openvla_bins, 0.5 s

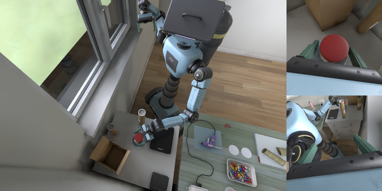R 30 -528 1053, 14 99 7, -99 13 4, 110. L -39 323 975, -68 58 45, -37 -80 48, 88. Camera 1094, 1 -52 -85

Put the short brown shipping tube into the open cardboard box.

128 128 128 128 128 128 255 98 92 92 125 150 188 204
